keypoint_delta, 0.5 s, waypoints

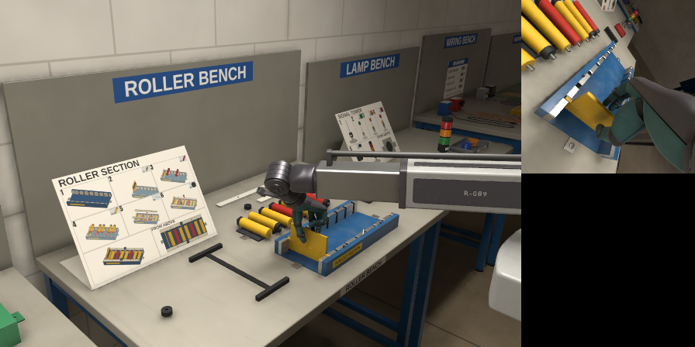R 145 626 1166, 14 98 -12, 68 0 73, 37, tips 15 22 122, 24 73 123, 7 73 123, -8 31 78, -18 32 69. Base. Camera 704, 0 35 94, 100 -1 0

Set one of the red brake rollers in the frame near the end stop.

R495453512514500501496501504t500499500i500500500m500500500r500500500l500500501 B500500500
